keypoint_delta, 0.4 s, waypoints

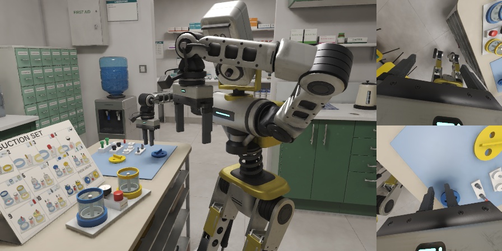R -196 407 1244, 0 100 -1, -84 1 54, 26. L 8 187 651, 0 100 0, -53 0 85, 110. Base. Camera 520, 0 25 97, 100 1 0

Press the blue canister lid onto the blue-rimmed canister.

R534532594504500512495499493 L500500500 B500500500
